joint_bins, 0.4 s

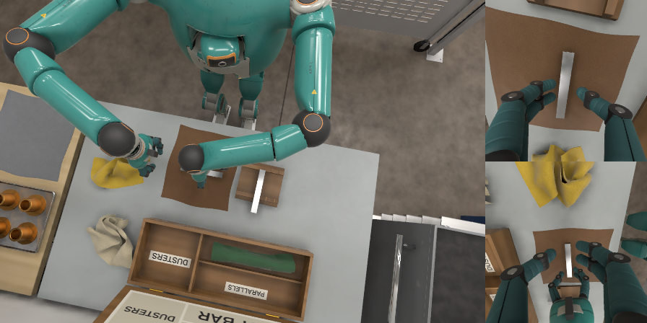R joints 103 53 -76 94 101 -90 -117, 489 -121 1013, -1 1 -100, -100 0 1, 29, tips 0 -24 145, 12 22 147, -12 22 146. L joints 97 35 -80 86 -90 82 76, 486 19 905, 1 0 -100, 100 9 1, 31, tips 0 25 146, 12 -23 147, -12 -23 147. Torso joints 469. Base. Camera 578 163 1804, -16 -3 -99, -20 98 0

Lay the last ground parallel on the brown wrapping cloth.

128 128 128 128 128 128 128 59 128 128 128 128 128 128 128 128 128 126 149 131 140 132 130 169 63 128 128 128 128 128 128 128 128 128 128 128 128 128
